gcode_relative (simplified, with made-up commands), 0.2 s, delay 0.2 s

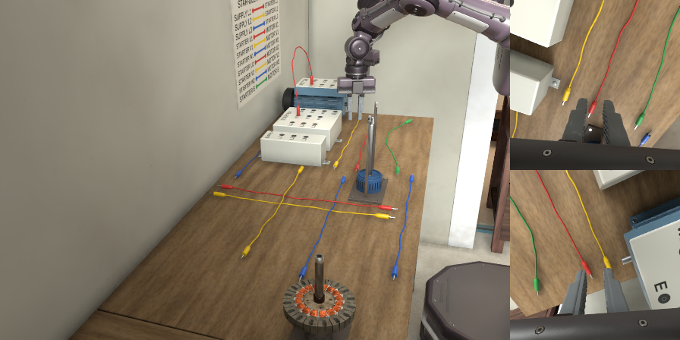R 558 -207 160, 0 -4 -100, 95 -30 1, 19. L 525 113 142, -2 11 -99, -95 -31 -1, 19. Base. Camera 274 1588 667, 34 -84 -43, -93 -35 -5

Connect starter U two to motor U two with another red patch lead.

T1 G91 G1 X-15.7 Y-12.4 Z-29.2 A-10.6 B1.5 C6.4 S19.4
T2 G91 G1 X-9.2 Y26.1 Z-23.4 A9.0 B2.0 C-5.5 S18.7
